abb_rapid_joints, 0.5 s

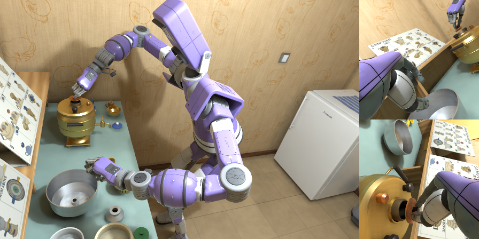R joints 144 63 -120 116 73 -31 -21, 566 -197 281, 60 -19 -78, 30 96 0, 3, tips 15 34 124, 16 59 125, 7 45 63, -10 43 56. L joints 46 78 -39 110 163 -16 -95, 509 233 201, 46 -45 -77, -54 54 -64, 34, tips 15 -23 124, 24 -71 125, 6 -71 125, -10 -40 66. Torso joints 418. Base. Camera 527 893 909, -35 -75 -56, -93 32 16
T_ROB_R: MoveAbsJ [143.9,63.0,-120.5,115.9,72.9,-31.0,-21.5], vmax, fine, tool0;
T_ROB_R: g_MoveTo 3.0;
T_ROB_R: Set_thumb [15.5,34.3,124.1];
T_ROB_R: Set_index [16.0,59.5,124.9];
T_ROB_R: Set_middle [6.6,45.0,62.9];
T_ROB_R: Set_ring [-10.0,42.8,56.0];
T_ROB_L: MoveAbsJ [46.4,78.1,-39.0,110.1,162.9,-16.3,-94.5], vmax, fine, tool0;
T_ROB_L: g_MoveTo 33.7;
T_ROB_L: Set_thumb [15.1,-22.6,124.0];
T_ROB_L: Set_index [24.1,-71.1,125.3];
T_ROB_L: Set_middle [6.1,-71.3,124.9];
T_ROB_L: Set_ring [-10.0,-40.3,66.0];
Set_torso [418.3];
Set_base [0.0,0.0,0.0];

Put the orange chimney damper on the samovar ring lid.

T_ROB_R: MoveAbsJ [141.7,63.6,-120.3,116.8,67.6,-29.7,-18.3], vmax, fine, tool0;
T_ROB_R: g_MoveTo 0.0;
T_ROB_R: Set_thumb [16.4,44.4,120.9];
T_ROB_R: Set_index [17.4,49.4,121.4];
T_ROB_R: Set_middle [6.5,45.0,62.8];
T_ROB_R: Set_ring [-9.9,42.1,56.5];
T_ROB_L: g_MoveTo 33.5;
T_ROB_L: Set_thumb [14.9,-22.6,124.0];
T_ROB_L: Set_index [24.1,-71.0,125.3];
T_ROB_L: Set_middle [6.6,-72.2,124.6];
T_ROB_L: Set_ring [-10.0,-40.3,66.1];
Set_base [-0.1,0.0,0.0];
